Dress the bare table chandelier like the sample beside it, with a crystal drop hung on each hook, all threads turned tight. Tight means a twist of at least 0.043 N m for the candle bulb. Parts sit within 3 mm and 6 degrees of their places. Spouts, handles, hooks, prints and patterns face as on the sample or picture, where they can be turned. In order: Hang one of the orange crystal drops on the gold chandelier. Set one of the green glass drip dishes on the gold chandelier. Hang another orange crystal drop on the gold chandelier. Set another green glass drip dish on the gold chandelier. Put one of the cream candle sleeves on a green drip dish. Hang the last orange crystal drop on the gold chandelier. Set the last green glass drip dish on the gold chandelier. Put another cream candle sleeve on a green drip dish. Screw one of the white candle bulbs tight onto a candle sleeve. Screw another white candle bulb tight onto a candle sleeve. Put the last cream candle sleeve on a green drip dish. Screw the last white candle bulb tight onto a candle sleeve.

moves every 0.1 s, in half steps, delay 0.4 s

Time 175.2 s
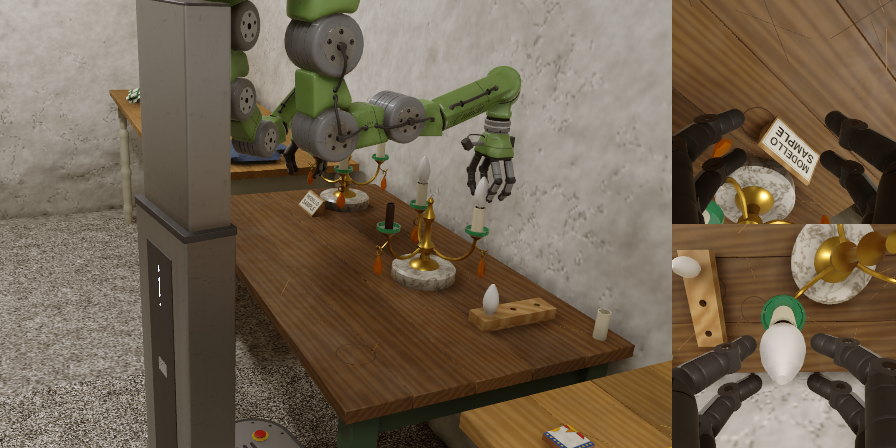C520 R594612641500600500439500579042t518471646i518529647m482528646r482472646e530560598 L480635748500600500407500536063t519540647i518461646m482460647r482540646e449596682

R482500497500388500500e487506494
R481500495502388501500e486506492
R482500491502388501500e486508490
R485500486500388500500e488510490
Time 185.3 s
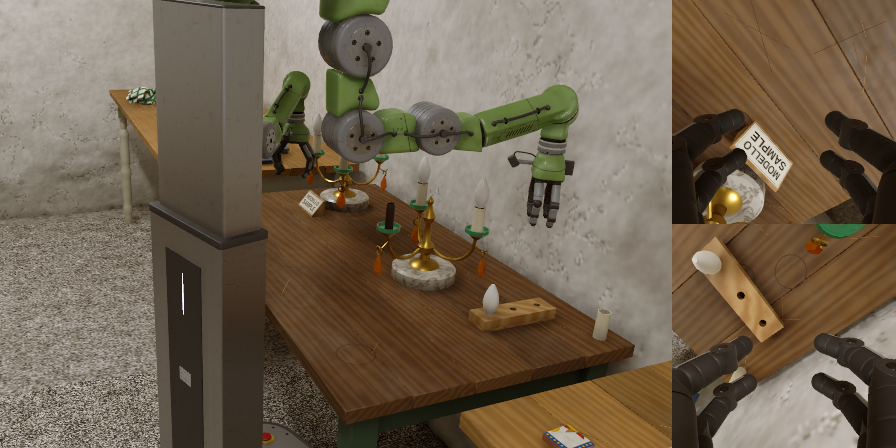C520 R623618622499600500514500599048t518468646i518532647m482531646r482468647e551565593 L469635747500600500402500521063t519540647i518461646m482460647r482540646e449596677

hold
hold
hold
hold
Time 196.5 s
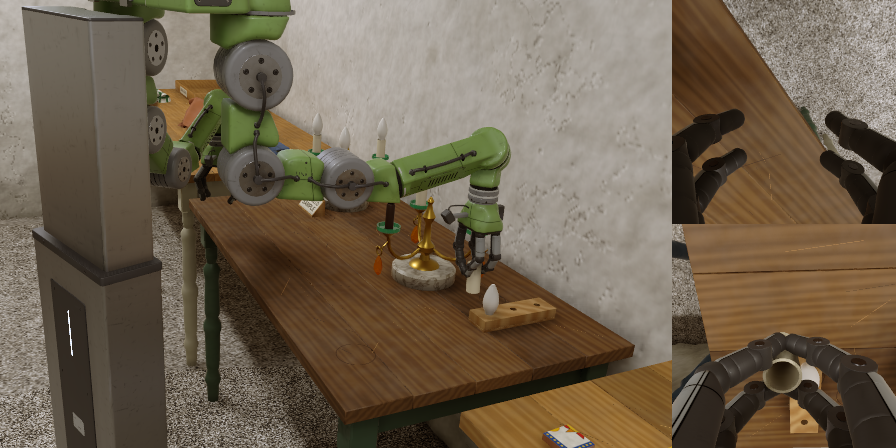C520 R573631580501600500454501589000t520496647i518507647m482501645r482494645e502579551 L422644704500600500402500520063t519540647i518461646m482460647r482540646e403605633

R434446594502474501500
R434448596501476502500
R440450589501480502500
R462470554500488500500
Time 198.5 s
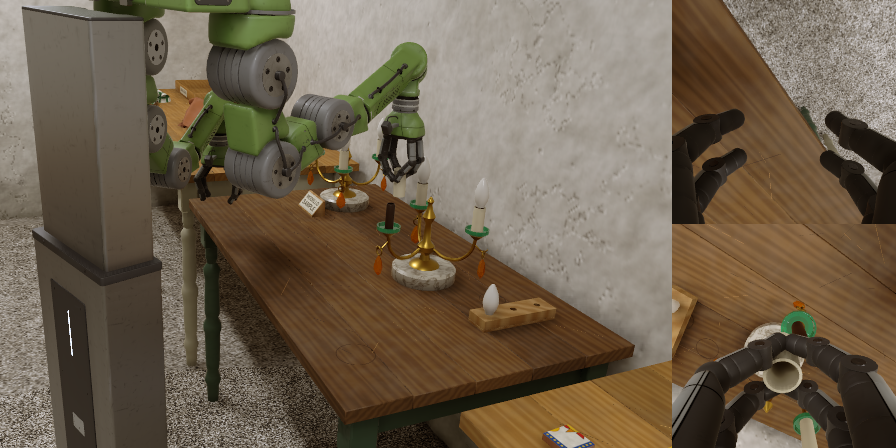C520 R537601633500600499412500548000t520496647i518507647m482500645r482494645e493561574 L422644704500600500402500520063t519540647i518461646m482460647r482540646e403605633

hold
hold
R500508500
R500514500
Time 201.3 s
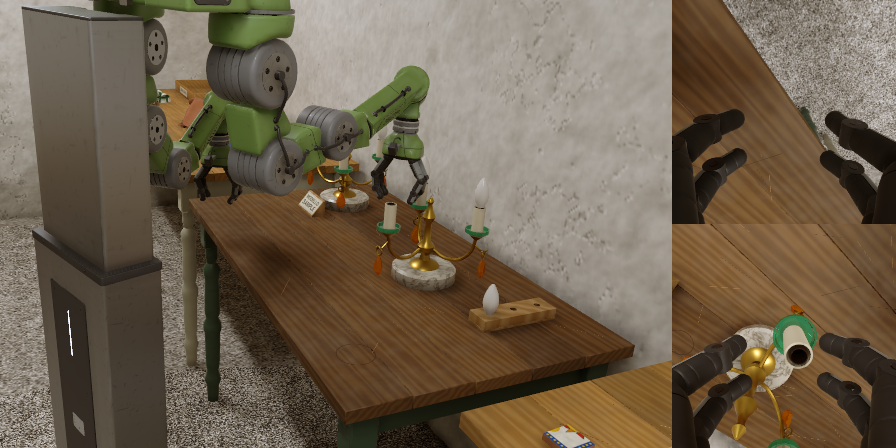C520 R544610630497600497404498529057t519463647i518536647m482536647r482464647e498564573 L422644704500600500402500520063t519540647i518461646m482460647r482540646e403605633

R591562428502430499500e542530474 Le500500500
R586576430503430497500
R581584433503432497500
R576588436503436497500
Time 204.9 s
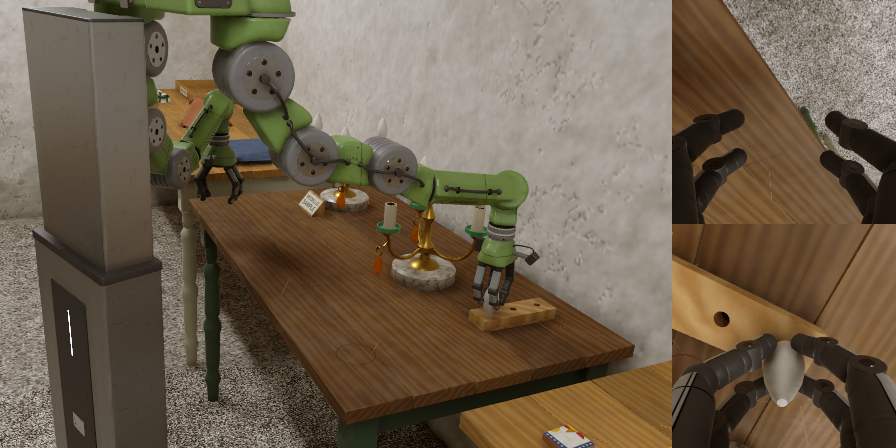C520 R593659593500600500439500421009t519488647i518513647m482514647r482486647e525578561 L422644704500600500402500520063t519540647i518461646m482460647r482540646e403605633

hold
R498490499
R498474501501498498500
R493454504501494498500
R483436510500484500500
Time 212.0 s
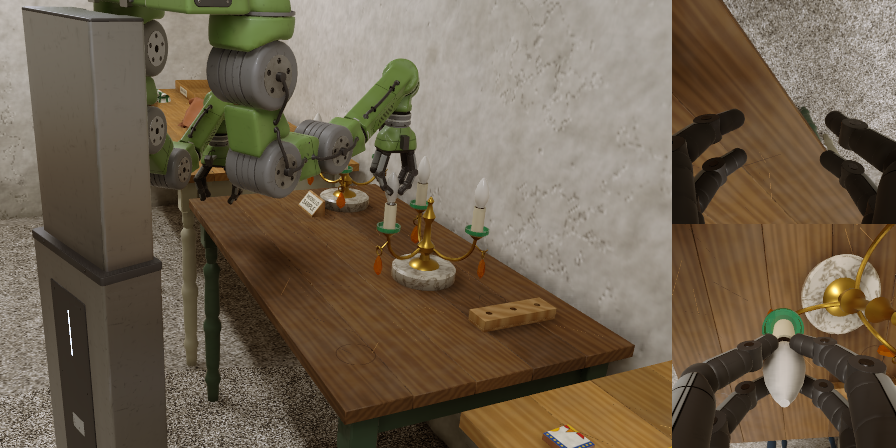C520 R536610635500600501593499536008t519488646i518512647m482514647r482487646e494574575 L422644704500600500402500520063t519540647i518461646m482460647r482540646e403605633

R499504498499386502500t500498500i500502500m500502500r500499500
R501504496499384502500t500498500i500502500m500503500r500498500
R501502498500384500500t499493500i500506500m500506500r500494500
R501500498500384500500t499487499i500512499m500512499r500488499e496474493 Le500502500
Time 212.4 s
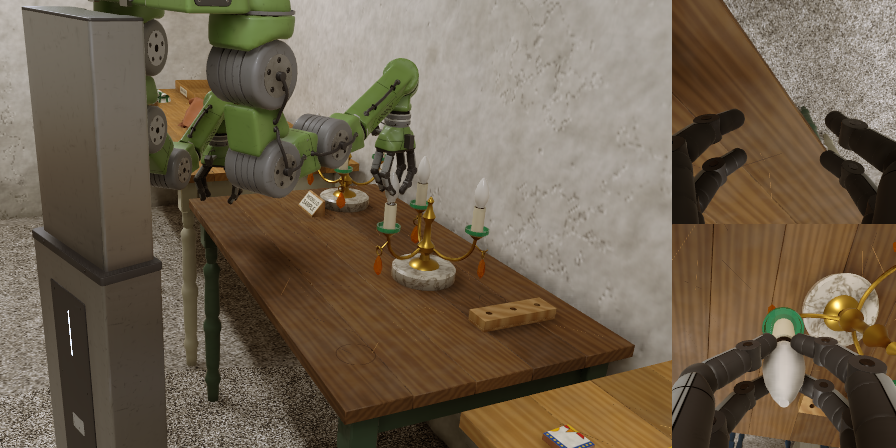C520 R536610635500600500556500583011t519487647i518514647m482515647r482485647e494570575 L422644704500600500402500520063t519540647i518461646m482460647r482540646e403605633

R502500501500386500500t499484500i500516499m500513500r500487500
R503498503502386501500t500490500i500510499m500509500r500492500e501490502
R503498505502386501500t500497500i500504500m500504500
R502500507500386500500r500499500e502500507
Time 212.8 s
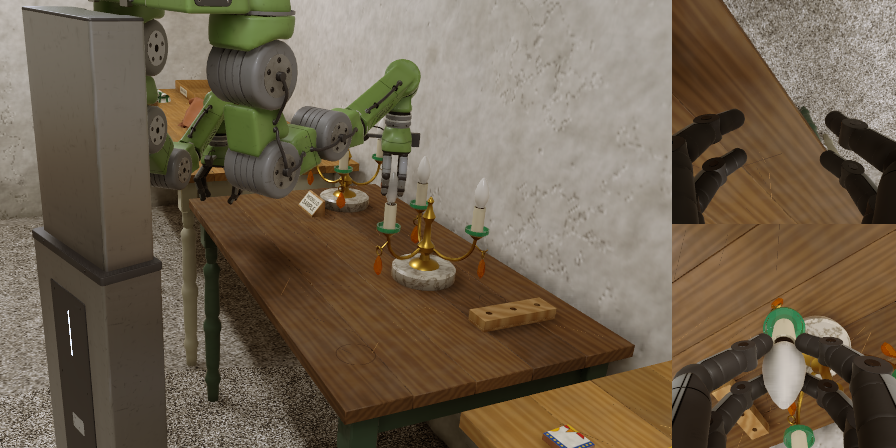C520 R536611635500600500483500599024t519480647i518520647m482521647r482479646e493565574 L422644704500600499402500520063t519540647i518461646m482460647r482540646e403606633

R498500508501386498500
R492500508501386498500e498500506
R488498507500386500500e496506505 Le498492499
R486500504500386500500e495506503
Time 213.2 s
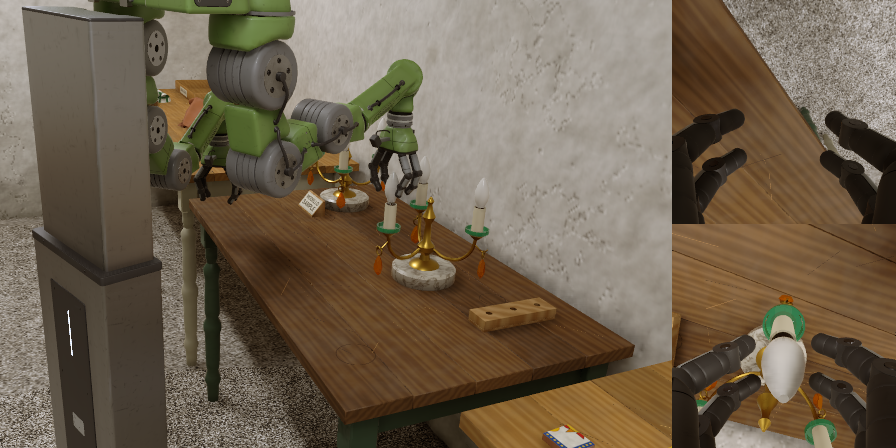C520 R537611637500600500415500552043t518471647i518529646m482529647r482472646e494563575 L422644704500600500402500520063t519540647i518461646m482460647r482540646e403606634

R484500500500384500500e492502498
R483500495500386500500e490504493
R486500490500386500500e490506491
R489500487500386500500e491506487
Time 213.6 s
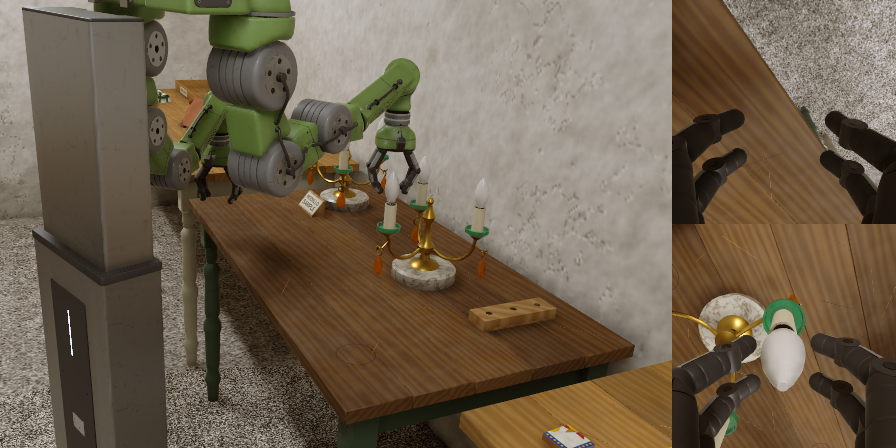C520 R535610639500600500405500469042t518471646i518529647m482529647r482471646e493564576 L422644704500600500402500520063t519540647i518461646m482460647r482540646e403605633

R493500481500386500500e494506486
R497500481500386500500e494506486
R501500482500386500500e497508489
R503500482500386500500e499508489
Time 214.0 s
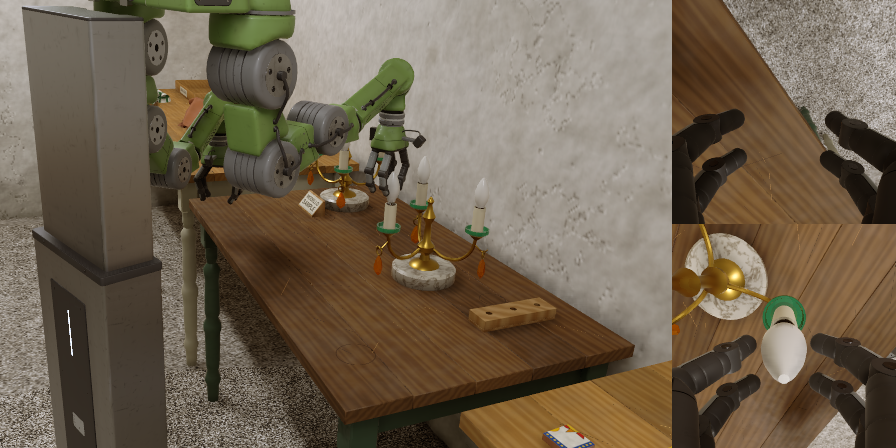C520 R532611637500600500461500408042t518471646i518529647m482529647r482471646e491565574 L422644704500600500402500520063t519540647i518461646m482460647r482540646e403605633

R505500483500400500500e500506492
R506500487500418500500
R504500493500452500500
hold
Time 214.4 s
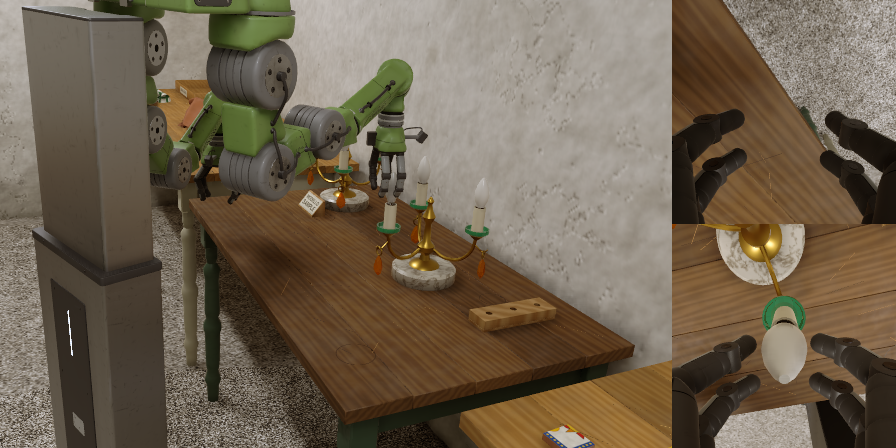C520 R532611633500600500544500410042t518471646i518529647m482529647r482471646e490566571 L422644704500600500402500520063t519540647i518461646m482460647r482540646e403605633

hold
hold
Rt500505500i500494500m500494500r500505500
R499500498500500500500t500511500i500489500m500489500r500511500
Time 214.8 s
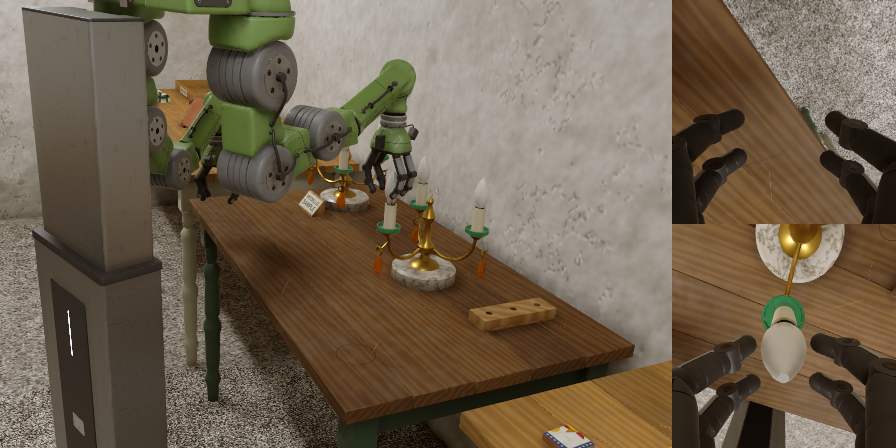C520 R533611632500600500575500434042t518471646i518529647m482529647r482471646e490566570 L422644704500600500402500520063t519540647i518461646m482460647r482540646e403605633

Rt500503499i500495499m500495499r500505499
Rt500501500i500499500m500499500r500501500
Rt500499500m500496500r500503500
Rt500504500i500495499m500496500r500504500
Rt500507498i500490497m500491497r500509497
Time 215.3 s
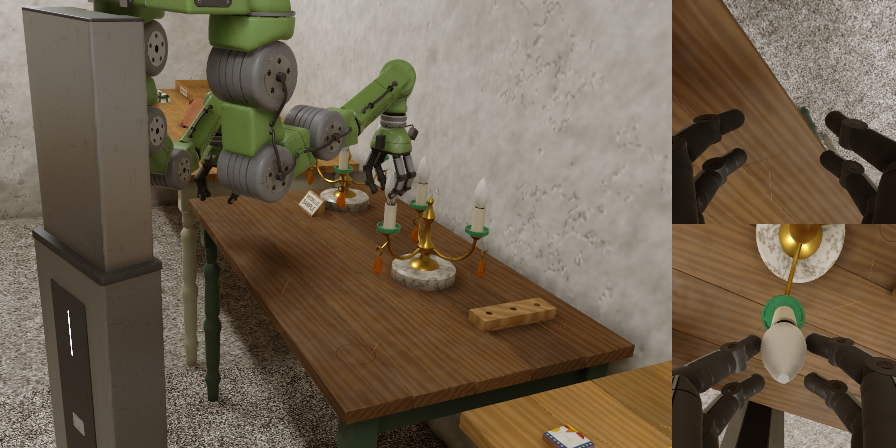C520 R533611632500600500575500434031t518476647i518524647m482522647r482478646e490566570 L422644704500600500402500520063t519540647i518461646m482460647r482540646e403605633

Rt500509498i500487497m500491497r500509497
R498500499500516500500t500509497i500487496m500492497r500508497
R495500503500542500500r500505499
R492500506500570500500
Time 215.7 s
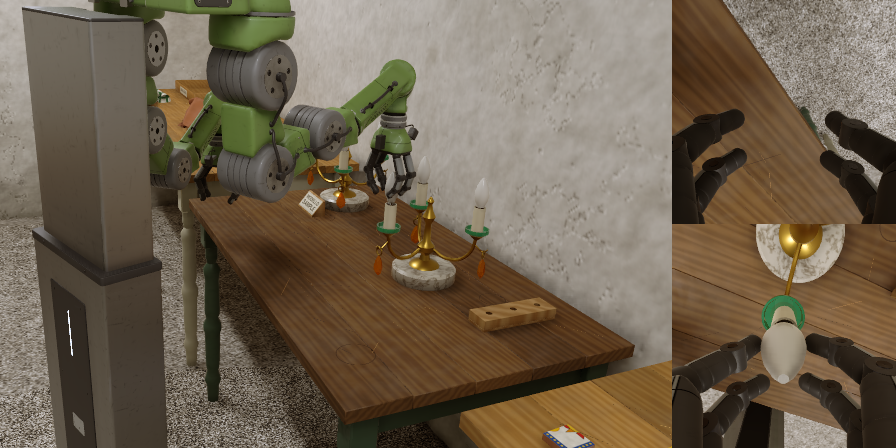C520 R533611632500600500575500434031t518477647i518524647m482518646r482482646e490566570 L422644704500600500402500520063t519540647i518461646m482460647r482540646e403605633

R493500510500596500500r500501500
R494500515500608500500
R498500516500612500500e504510516
R500500515500614500500e504502514
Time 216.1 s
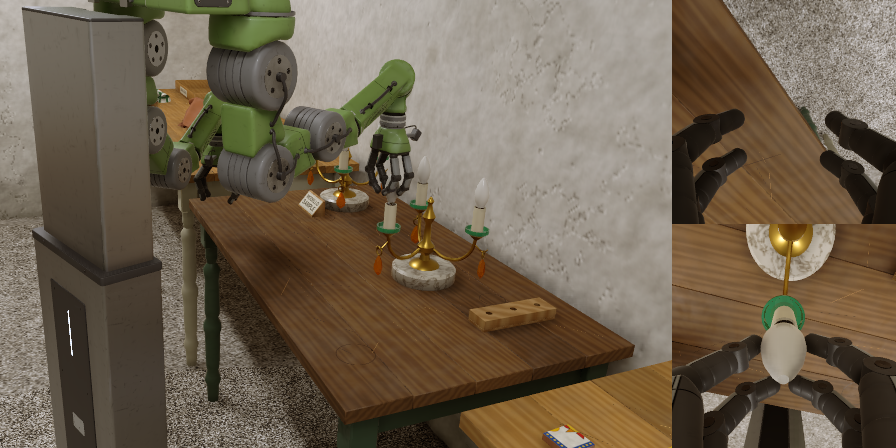C520 R532611633500600500552500415030t518477646i518523646m482511643r482489643e491567571 L422644704500600500402500520063t519540647i518461646m482460647r482540646e403605633

R504500514501612498500e506500514
R509500513501614498500e509500513
R509500511502614501500e511500513
R512500508502612501500e511502511
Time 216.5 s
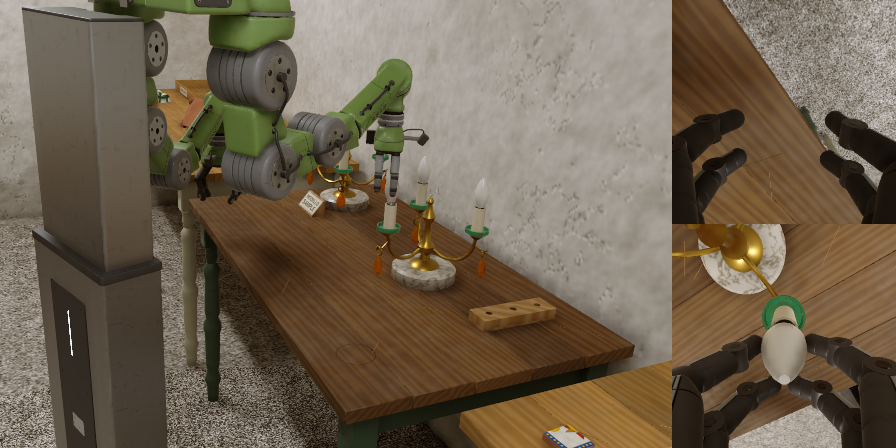C520 R532611636500600500472500404030t518477646i518523646m482510643r482490643e492570575 L422644704500600500402500520063t519540647i518461646m482460647r482540646e403606633

R515500504500612500500e512502510 Le499494498
R516500502500614500500e510500507
R515500498501614498500e509500505
R516500494501614498500e508502502
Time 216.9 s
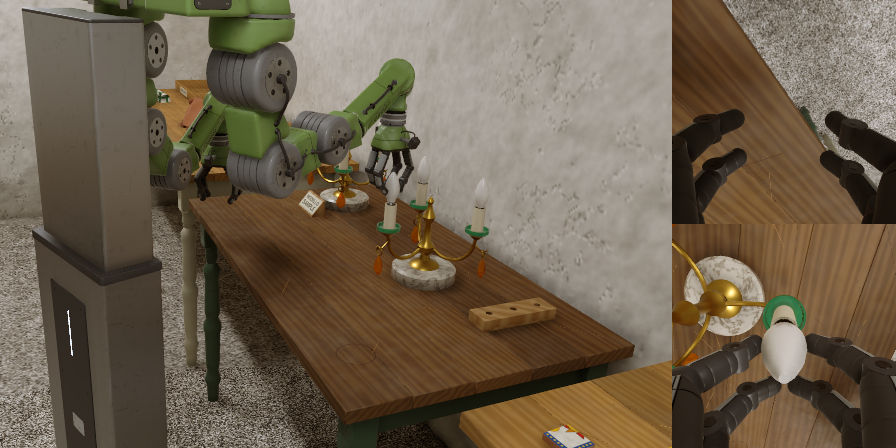C520 R534611639500600500410500457030t519477646i518523646m482510643r482490643e494570577 L422644704500600500402500520063t519540647i518461646m482460647r482540646e403606634

R515500492500612500500e509500498
R511500489500612500500e507500496
R510500486500614500500e504502493
R507500483500614500500e501502490
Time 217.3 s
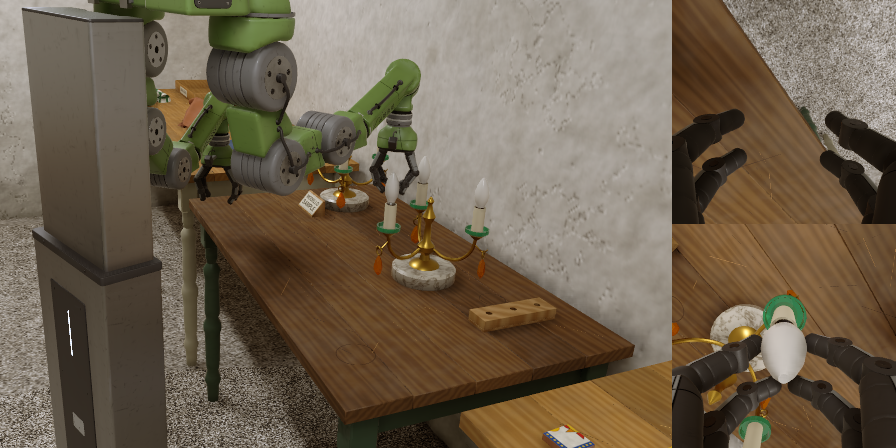C520 R538611639500600500408500540030t519477646i518523646m482510643r482490643e496570578 L422644704500600500402500520063t519540647i518461646m482460647r482540646e403605633

R503500482500612500500e497502487
R501500482501612498500e496502486
R497500481501614498500e494504486
R493500481500614500500e493504488
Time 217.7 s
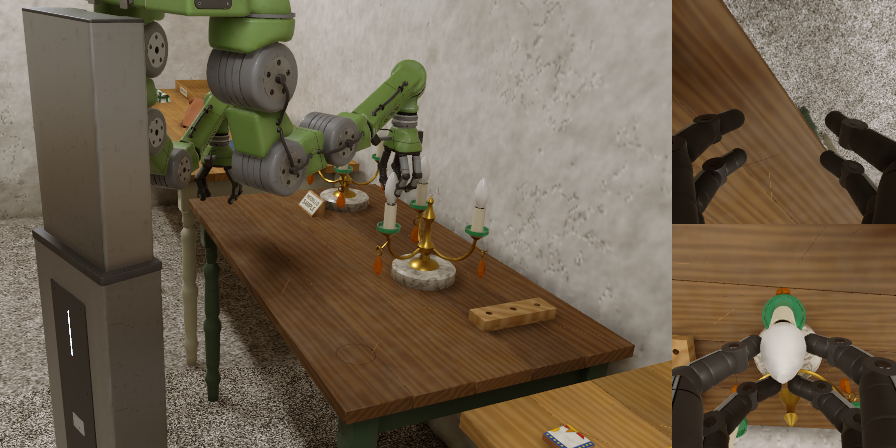C520 R540611637500600500470500595030t519477646i518523646m482510643r482490643e497570577 L422644704500600500402500520063t519540647i518461646m482460647r482540646e403605633

R490500485500614500500e491502487
R489500487500602500500e493506490
R488500490500584500500e495510495
R491500493500558500500
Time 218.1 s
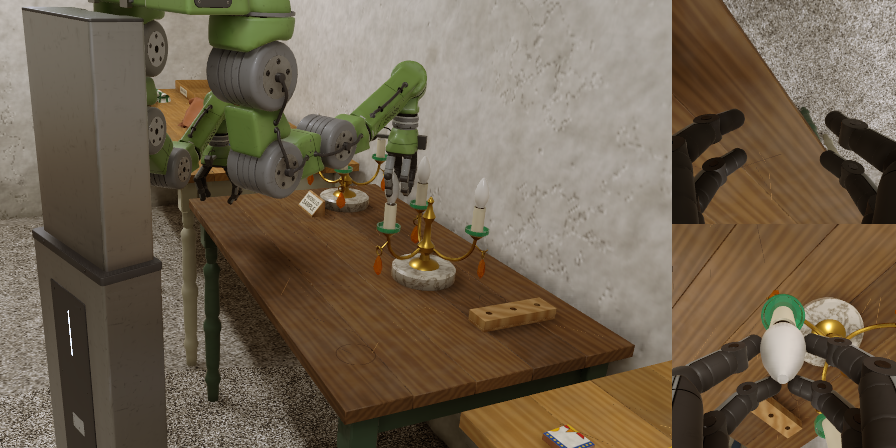C520 R540611633500600500551500586030t519477646i518522646m482510643r482490643e496571574 L422644704500600500402500520063t519540647i518461646m482460647r482540646e403605633

R497500497500526500500
R499500498
hold
hold
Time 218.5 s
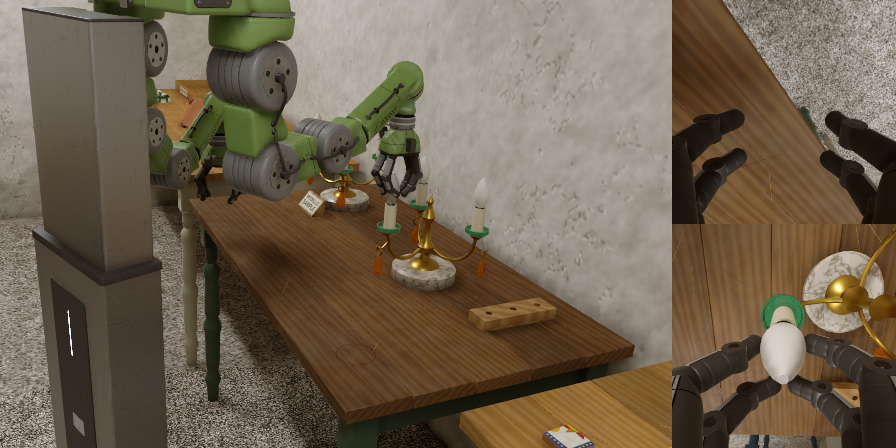C520 R538611631500600500592500539030t519477646i518522646m482510643r482490643e494573573 L422644704500600500402500520063t519540647i518461646m482460647r482540646e403605633

hold
hold
R501500496
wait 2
R502500499500484500500t500507498i500492498
R504498499500462500500t500502499i500497499
R510498503500430500500t500499500i500501500m500501500
R512500508502402501500t500498500i500501500m500502500r500498500
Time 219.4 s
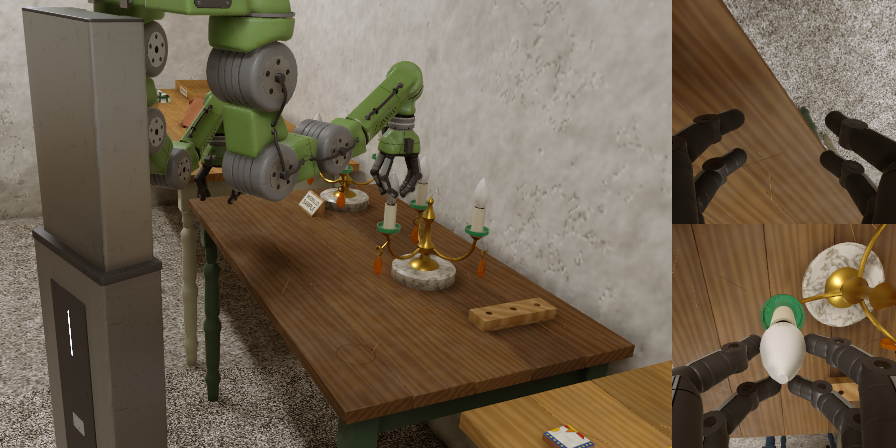C520 R538611631500600500593500537030t519477646i518522646m482510643r482490643e494573573 L422644704500600500402500520063t519540647i518461646m482460647r482540646e403605633

R509500511502390501500t500498500i500502500m500503500r500497500
R506500514500386500500t500498500i500502500m500503500r500496500e504468507 Le500502500
R502500515500386500500t500495500i500506500m500509501r500491501e502468509
R498498516500386500500t500496500m500513502r500487502e500474508 Le500500500
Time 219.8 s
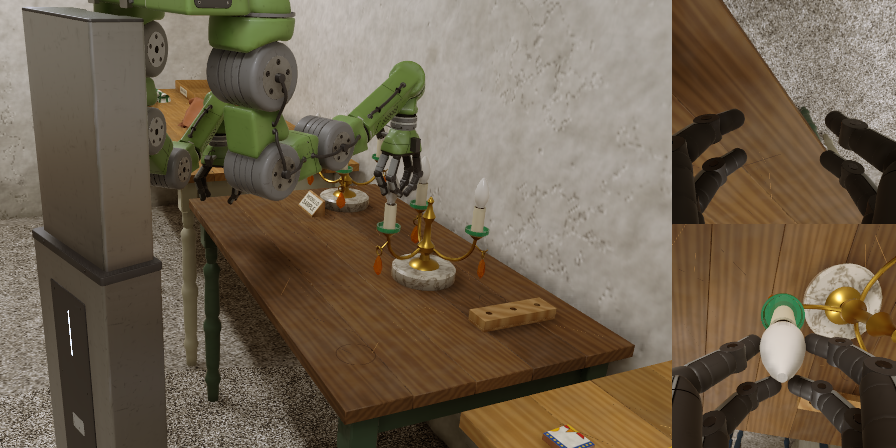C520 R540611632500600500564500577033t519475646i518524646m482511643r482489643e495570573 L422644704500600500402500520063t519540647i518461646m482460647r482540646e403605633

R494500515501386498500t500498500i500503500m500513503r500488503e498488508
R492500514502386501500r500491502e498502508
R489500511500386500500t500501500m500505501r500495501e498504508
R487500509500384500500m500503501r500497501e495498505
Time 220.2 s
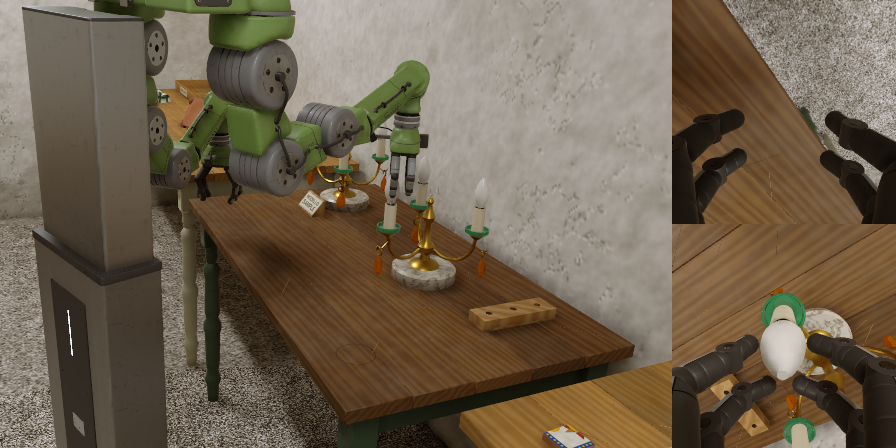C520 R541611636500600500484500599042t519471647i518528647m482519644r482481644e496564575 L422644704500600500402500520063t519540647i518461646m482460647r482540646e403605633

R484500506500386500500e493500502
R482500503500386500500e492502500
R482500499500386500500e489502495
R483498495502386501500e490504493
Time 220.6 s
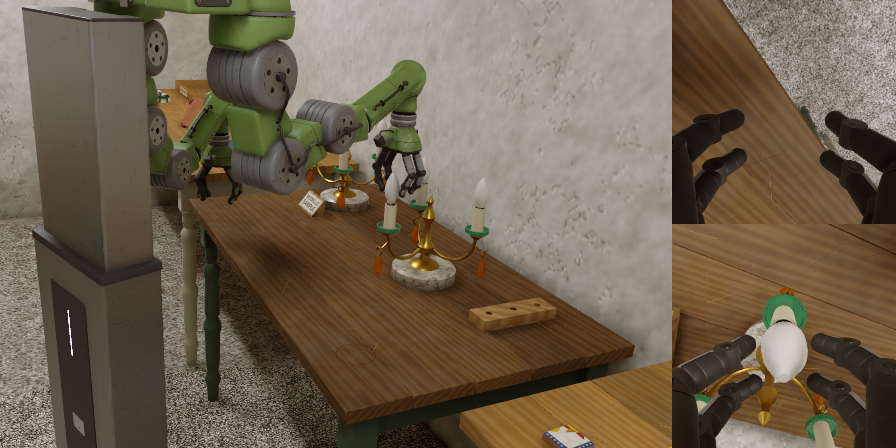C520 R539611639500600500414500552042t519471647i518529647m482528646r482472646e495564577 L422644704500600500402500520063t519540647i518461646m482460647r482540646e403605633

R484500491500386500500e489500489 Le500502500
R484500489500386500500e489500489
R487500486500386500500e491506487
R490500483500386500500e491510487
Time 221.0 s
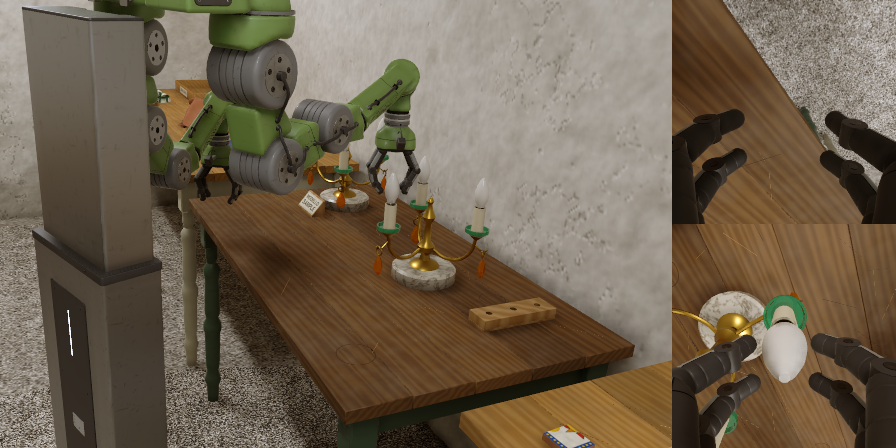C520 R535611639500600500409500459042t519471647i518529647m482529647r482471647e493564576 L422644704500600500402500520063t519540647i518461646m482460647r482540646e403605633

R493500481500386500500e494506486
R495500480500384500500e496508486
R501500482500384500500e497508489
R503500482500388500500e499504489
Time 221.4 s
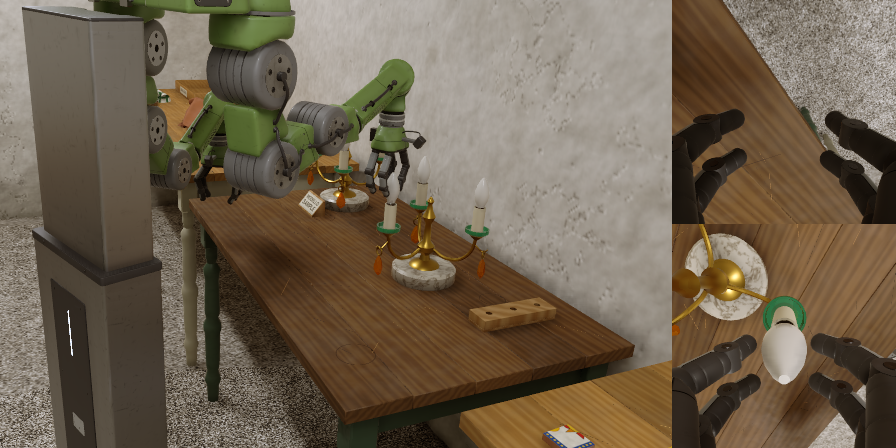C520 R532611636500600500471500404042t519471647i518529647m482529647r482471647e491565574 L422644704500600500402500520063t519540647i518461646m482460647r482540646e403606633

R506500485500400500500e500502492
R506500487500420500500e502498494
R504500493500454500500
R501500496500484500500
